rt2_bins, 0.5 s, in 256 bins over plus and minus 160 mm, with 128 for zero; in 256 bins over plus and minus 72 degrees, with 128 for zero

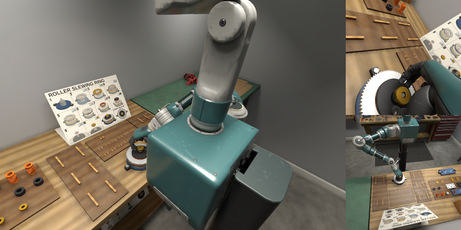R 410 -133 92, 1 0 -100, 79 62 0, 43, tips 15 18 124, 24 75 125, 6 76 125, -10 40 66, -22 39 60. Base. Camera -78 294 757, 49 -66 -57, -75 -65 11

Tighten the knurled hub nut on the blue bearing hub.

0 128 128 128 128 128 163 140 128 128 128 128 128 128 128 128 128 128 128 128 128 128 128 128 128 128
